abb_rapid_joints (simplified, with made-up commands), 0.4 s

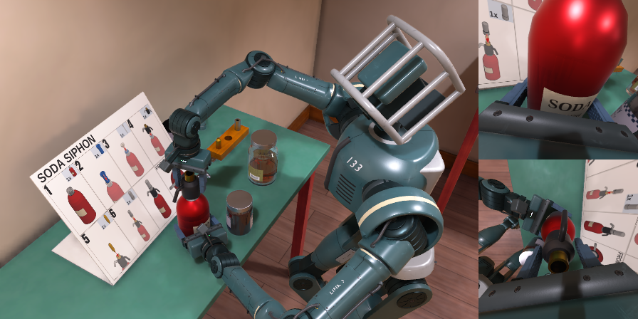R joints 113 10 -107 69 116 -87 166, 525 -32 1046, 0 0 -100, 93 -36 0, 62. L joints 58 33 -89 90 -139 -6 22, 531 -41 880, 45 -88 -17, -89 -46 0, 93. Torso joints 370. Base. Camera 425 846 1914, -3 -75 -66, -100 4 0
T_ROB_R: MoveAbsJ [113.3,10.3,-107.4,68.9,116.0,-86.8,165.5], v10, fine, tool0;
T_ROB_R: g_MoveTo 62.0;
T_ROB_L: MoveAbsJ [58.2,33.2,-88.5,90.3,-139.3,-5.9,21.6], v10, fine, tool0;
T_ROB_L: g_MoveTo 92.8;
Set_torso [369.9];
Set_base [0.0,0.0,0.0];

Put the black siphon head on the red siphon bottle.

T_ROB_R: MoveAbsJ [113.3,10.1,-102.8,66.5,114.3,-91.6,142.2], v80, fine, tool0;
T_ROB_L: MoveAbsJ [58.4,33.2,-88.7,90.3,-139.2,-5.9,21.7], v10, fine, tool0;
T_ROB_L: g_MoveTo 76.0;
Set_base [-0.1,-0.1,0.0];
